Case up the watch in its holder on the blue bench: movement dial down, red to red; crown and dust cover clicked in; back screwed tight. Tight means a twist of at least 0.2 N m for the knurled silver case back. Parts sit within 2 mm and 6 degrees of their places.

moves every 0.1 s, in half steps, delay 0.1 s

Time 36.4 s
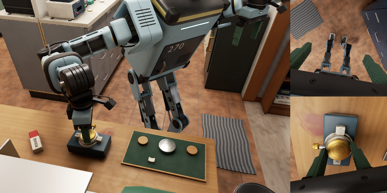C538 R458636370500600500514500401048e418600433 L601585451500600501419500441110e659544501

hold
hold
R500500500
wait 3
R500500500500500500510
R500500500500500500508
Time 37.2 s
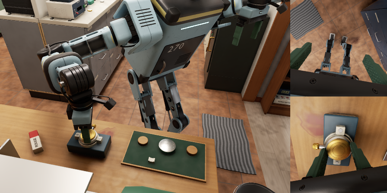C538 R458636370500600500514500401050e418600433 L601585452500600500419500441110e659544501

hold
hold
hold
hold
R504476500e499486494
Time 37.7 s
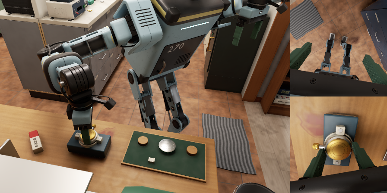C538 R458636370500600500514500401056e418600433 L602585452500600500419500441110e659544501

R518454501500500500513e500470485
R560462501e508460465
R601482500
R621496500
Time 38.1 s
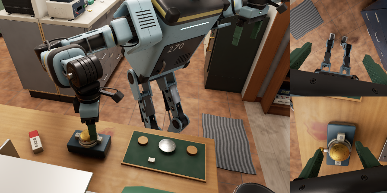C538 R470629370500600500514500401069e420592425 L601585452500600500419500441110e659544501

R625506500
R627510499
R627512499
R628514501
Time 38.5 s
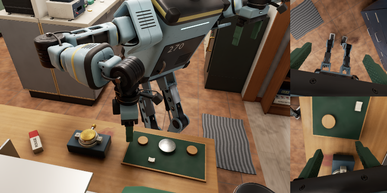C538 R498630370499600500514500401069e432576408 L601585452500600500419500441110e659544501

R623514501
R607522499e588458442
R585532499e570482457
R548538500
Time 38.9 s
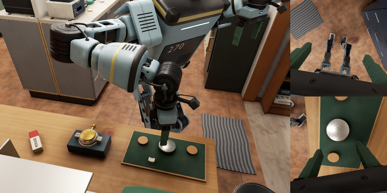C538 R521635370499600500514500401069e450566395 L602585452500600500419500441110e659544501

R519536498
R502524499
hold
hold
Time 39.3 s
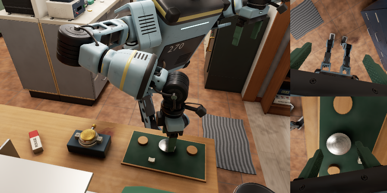C538 R523640370500600500514500401069e453567394 L601585452500600500419500441110e659544501

hold
R499512498
R499526498
R499530498
R500526500
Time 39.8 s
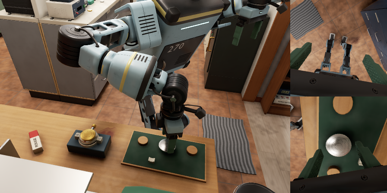C538 R523644370500600500514500401069e453568393 L601585452500600500419500441110e659544501

R500516500
hold
hold
R500498500502500499480
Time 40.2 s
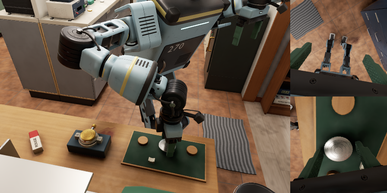C538 R523647370500600500514500401069e454568393 L602585452500600500419500441110e659544501

hold
hold
hold
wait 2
R500478500498498501490
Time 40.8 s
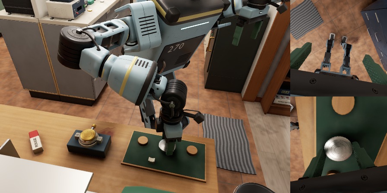C538 R523647370500600500514500401057e454568393 L602585452500600500419500441110e659544501

R494456501498494501500
R465440501500472500500
R434434499500446500500
R410450499500428500500
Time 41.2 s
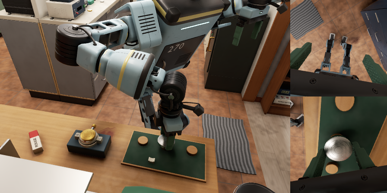C538 R518636370500600500529500404057e445568398 L602585452500600500419500441110e659544501

R397474501501418502500
R397484501501414502500
R401486499499412503500
R405486499499414503500
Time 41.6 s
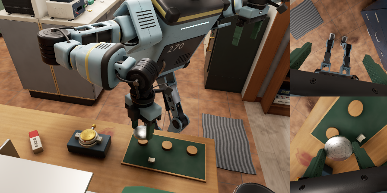C538 R496630370501600500580499440057e429579411 L601585452500600500419500441110e659544501

R405486499501416502500
R399486500501418502500e460550558
R394486500499424503500
R401490499499442503500
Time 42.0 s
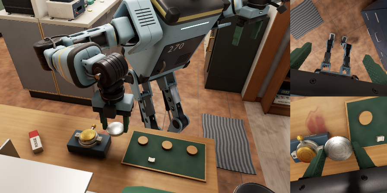C538 R475627370500600500600500499057e420591424 L602585452500600500419500441110e659544501

R414496500500460500500
R440508499501478502500e485510531
R471518498e490496518
R488516499e495498509
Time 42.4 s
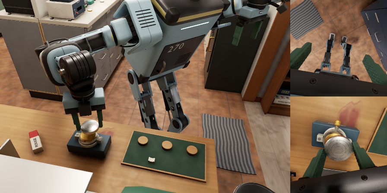C538 R459627370500600500597500525057e417595431 L601585452500600500419500441110e659544501

Re496498506
hold
R502500499
hold
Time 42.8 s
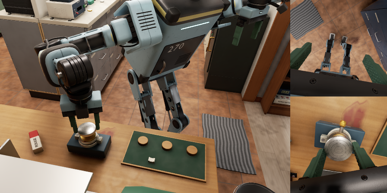C538 R458629370500600500597500524057e417594431 L601585452500600500419500441110e659544501

R500506500
R500514500
R500520500
R500520500
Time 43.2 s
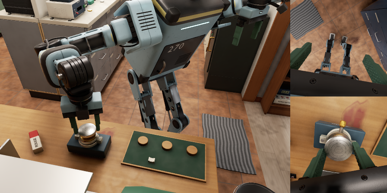C538 R458631370500600500597500524057e417595432 L602585452500600500419500441110e659544501

R500518500499500498500
R500514500
R500508500
R503504501500502500500
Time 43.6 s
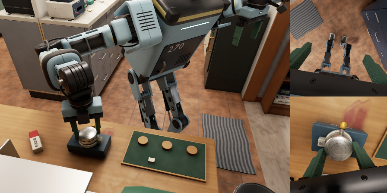C538 R458634370500600500597500524057e417595433 L601585452500600500419500441110e659544501

R500506500500526500500
R500506500500558500500
R501506502500586500500
R503506501502604499500
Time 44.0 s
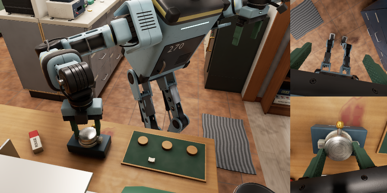C538 R458634370500600500600500495057e417596433 L602585452500600500419500441110e659544501

R503504501502610499500
R503504501501612497500e500500500
R503504501499612498500
R503504501499612498500
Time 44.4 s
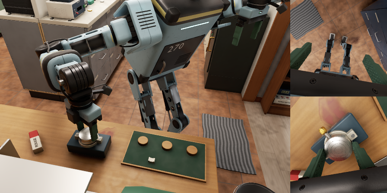C538 R458634370499600500564500423057e417597433 L601585452500600500419500441110e659545501

R503504501501612497500
R502504499501612497500
R502504499499612498500e499500503
R504504498499612498500
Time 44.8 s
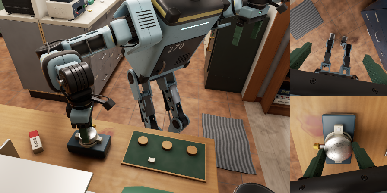C538 R458635370500600500485500401057e417598432 L601585452500600500419500441110e659544501

R504504498499612498500
R502504499499612498500
R502504499499612498500
R502504499499612498500
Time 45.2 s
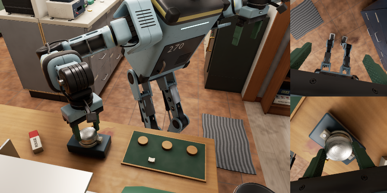C538 R458635370500600500416500446057e417599432 L601585452500600500419500441110e659544501

R501504497499612498500e500500500
R501504497499612498500
R501502497499612498500
R501502497499612498500
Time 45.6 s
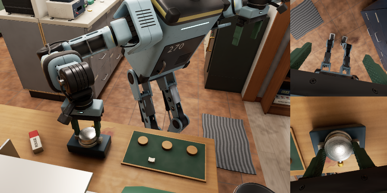C538 R458635370499600500404500527057e418600432 L602585452500600500419500441110e659545501

R501502497499612498500
R501502497499614498500
R499502498499614498500e501504502
R499502498499612498500
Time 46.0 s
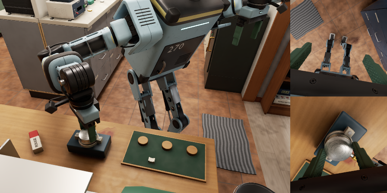C538 R458635370499600500456499590057e418601432 L602585452500600500419500441110e659544501

R499502498499612498500
R499502498499610498500e501508502
R500502500497592499500e495490504
R500502500498568501500
